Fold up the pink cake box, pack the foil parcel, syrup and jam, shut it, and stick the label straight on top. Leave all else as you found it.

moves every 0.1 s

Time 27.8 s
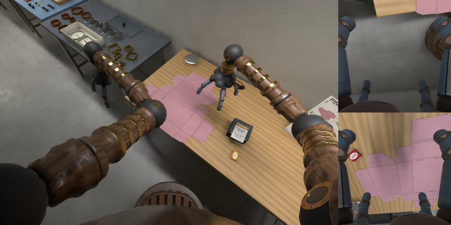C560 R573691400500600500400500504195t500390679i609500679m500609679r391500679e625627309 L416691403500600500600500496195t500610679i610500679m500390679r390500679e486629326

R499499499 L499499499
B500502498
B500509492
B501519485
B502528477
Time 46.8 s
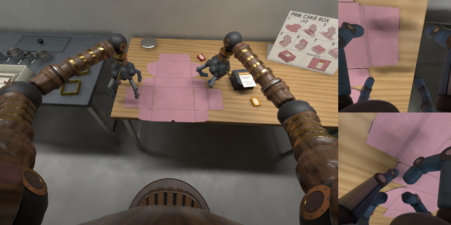C560 R563688419483598500405483528014t500500679i534500632m500534632r466500632e614623321 L439686405493599493429490431166t500593679i593500679m500407679r407500679e380607328

R499520501 L499519501
R499519501 L500518501
R499516499501501500500 L500515500
R499511496 L501510496
R497505485 L503506485500501500500
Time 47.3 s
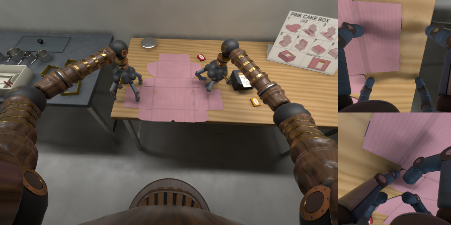C560 R562697419483598501406483528011t500504677i534500632m500534632r466500632e612626321 L439694405493600494429491431167t500593679i593500679m498406678r407500679e382611327

R494504473t500496502 L504505474
R495504466t500494503e510516479 L503504468e491506489
R497503464t500493504e511515478 L500503466498501502500m504505501e490504489
R498502463t500492505e509516476 L499503465m505507502e490505488
R498503463t500491505e507517475 L499503464m505508502
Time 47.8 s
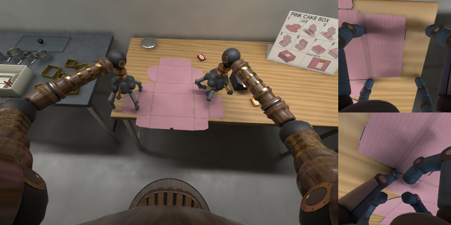C560 R561697402483598502406483528010t500505676i534500632m500534632r466500632e618634308 L440694389494600495428492431170t500592679i593500679m498402678r407500679e374615317

R498503463499501500500t500490506e506515475 L499503464497502502500m505509502
R498503464t500489506 L499502466m505510502
R499503469498500500500 L500502471m505510502
R500504475t500490505 L499503477m504509502
R502504488 L497503489m504509502
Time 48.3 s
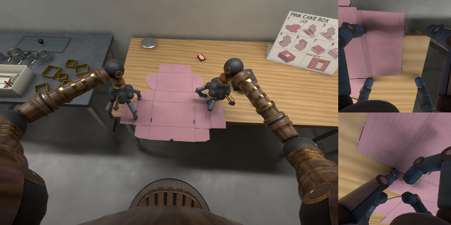C559 R561697388482598502406483529010t500504677i534500632m500534632r466500632e621642295 L439695376494600495427493432168t500593679i593500679m500405678r407500679e368618308

R503504499 L496503499
R504504502t500489505 L497503502
Rt500488506 L498503500m500510502
Rt500485507
Rt500484508 Lm498510502
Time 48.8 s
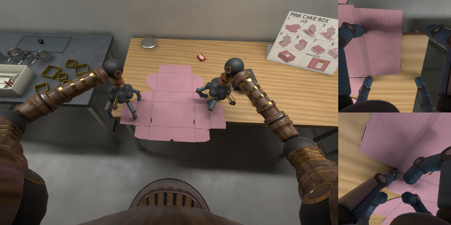C559 R561697388482598501406483529010t500504676i534500632m500534632r466500632e621642295 L438694377495600495427493432167t500593679i593500679m504406678r407500679e367618308

R501499500t500483508 L500500499m497510502
R500482497500502499500t500485508 L506488504m496510502
R497466491500503500500 L515477509499501502500m496508502
R489471476500506501500t500501500 L529481510500501501500m498497500
R480487461500509501500t500509496e495517478 L539493508501500500500m500493499e525499527
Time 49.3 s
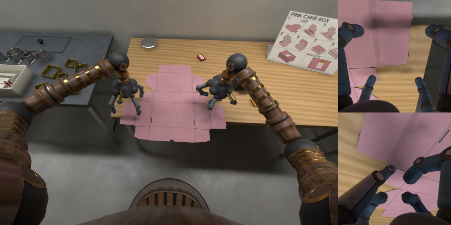C560 R558686380482598503408482536023t500491683i534500632m500534632r466500632e622642293 L447688380493600494426491433160t500592679i593500679m500413680r407500679e371616314

R474498454501510501500t500509496e498516473 L544501507502500499500e528503526
R473500453500510501500t500506497e504510474 L544503508503500499500m500496499e529504523
R473501452500509502500e509503478 L544503508503500499500e531505521
R474502452500509502500t500501499e504507476 L544503508502500498500e531505520
R474502453500510502500e497512474 L544503508502500498500e531504519
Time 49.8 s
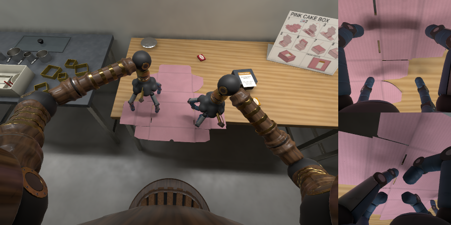C560 R543687356481598509417479552015t500500679i534500632m500534632r466500632e624649277 L471690386495600498427495432165t500592679i593500679m500408679r407500679e387618327

R473502453499510502500e502506481 L540504507503500498500e530504516
R473502452499510501500e502504483 L525510504
R474502452500509501500 L508516501501500500500
R473502453500509502500 L499518499501500504500
R472504455499509501500 L499516499502501508500
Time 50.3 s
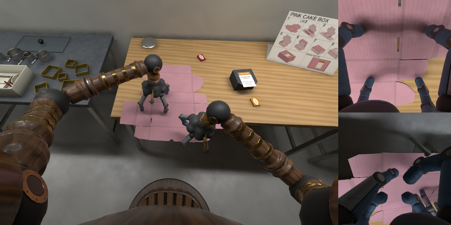C559 R529688331480597514429476566015t500500679i534500632m500534632r466500632e623654265 L481695388494600501427496432165t500592679i593499678m500408679r407500679e397620332

R469512462499508501500 L499516498500500508500m499499500
R466521474500506501500 L499517498
R465530489499504501500e478514499 Lm500499501
R467533501e475514502 Li499500502
R480523513e479510504 Lm499498501
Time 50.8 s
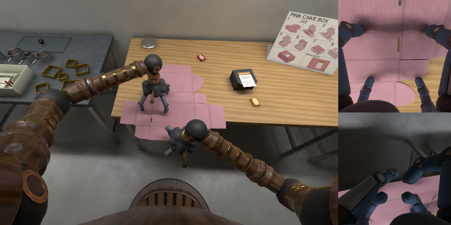C559 R512702323480597515435476572015t500500679i534500632m500534632r466500632e614660263 L481695389496600500426497432164t500592679i594501678m501409678r407500679e397620333

R494507520e485507505 Lm499497501
R500486520501499502500e489505504
R501470516501499505500 Lm499496502
R502463516501500509500t500502499
R504463520501499512500t500503499 Li498499502
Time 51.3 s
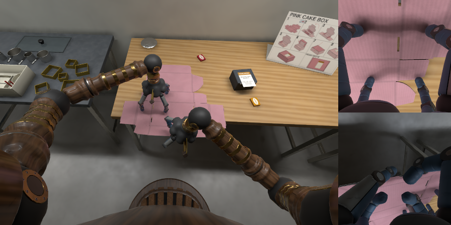C559 R510690333471595515437470572021t500494681i534500632m500534632r466500632e608662264 L481695389496600501427498432164t500592679i593500678m500409679r407500679e397621333

R505468528501499514500t500504498e498502495 Lm499495501
R506474535501499516500t500506498e495503494 Li498500502
R506484540502499516500t500508496e494504497
R506493543502499514500t500510495e493503502 Li497500502m498494500
R505503541501500510500t500508496
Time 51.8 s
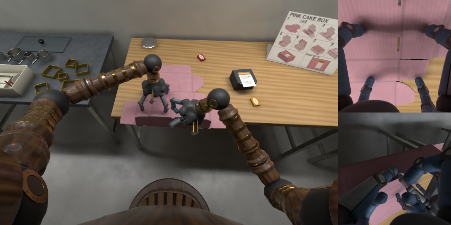C559 R512681350449585515445454570019t500496681i534500632m500534632r466500632e605663264 L481695389496600501426498432164t500592679i593500679m500409680r407500679e397621332

R505507536501500507500t500509495 Li497500502
R513494530t500508495 Lm498493499
R521478523502501501500t500506496
R516481512t500501499 L499516497500500510500
R505493503t500496502 Lm498492499
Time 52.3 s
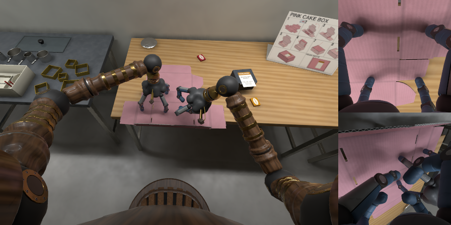C559 R518677364444581515448451570009t500505675i534500632m500534632r466500632e606661271 L481695389496600501426498433164t500592679i593500679m500409679r407500679e396621332

Rt500495503
Li497500502
Lm499492499
hold
R503500502 L500513498501500509500i497501502m499492499
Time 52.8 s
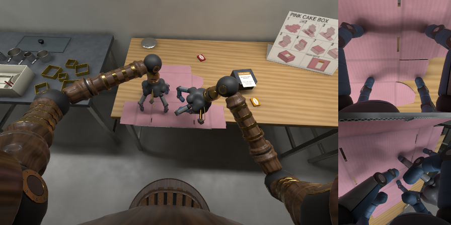C559 R518677364444581516448450569014t500500678i534500632m500534632r466500632e606661271 L481695389496600500426497433165t500592679i593499679m500408679r407500679e397620332

R518498512501499499500 L500500499500500505500
R534496523503499499500 L498487497501500501500m499493500
R541494528504499499500 L489484487m500501501e486494496
R541493527504499499500 L479490474501500503500i501500499m501506501
R540493527504499498500 L474497469500500504500i502500498
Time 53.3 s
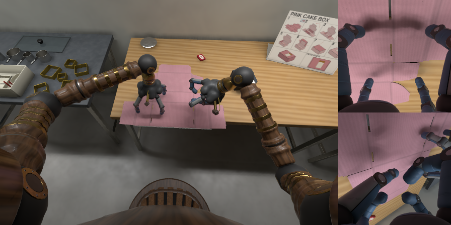C560 R534674375445581519446448566014t500500678i534500632m500534632r466500632e615655274 L476690382496600500426497433170t500592679i591500681m499403679r407500679e390620327

R540494528504499498500e521482513 L473500470500500504500m501504500
R540495530505499499500e521482513 L473500470
R539496531505499498500 L475501472499500502500m500501500
R534498535504500498500 L484505482500500502500
R527500540504500498500 L494509493502500501500
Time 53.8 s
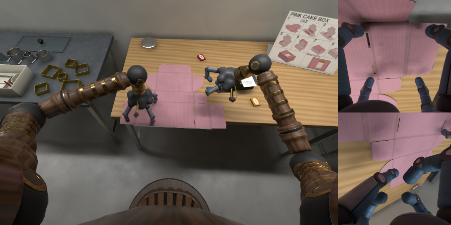C559 R557672396447581524443445561014t500500678i534500632m500534632r466500632e625646283 L463692369491600502426495433166t500593679i592500679m500407679r407500679e378622317

R517504544505499498500 L499508498505500500500
R507506547505499498500e500481533 L500504498509500500500
R499508548505500498500e495481535 L499502497509500500500
R495509548505500498500e490483536 L499502497508500500500
R494510548505500498500e486483537 L499503498508500500500
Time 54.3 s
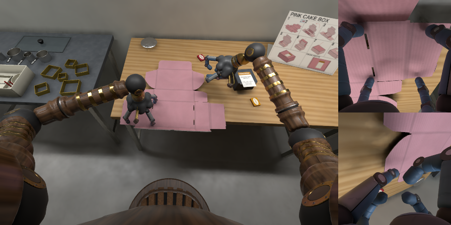C559 R559676422448581528439442555014t500500678i534500632m500534632r466500632e624635301 L464693368493599516426505433166t500593679i593501678m499407679r407500679e375623312

R494510548505500498500e484482537 L499504499507500501500i500499501
R494510548505500498500 L500504499505500501500m500501500
R493511548505500498500 Li499498501
R491514546505500498500 Li500498501
R487519541505500498500 Lm501500500
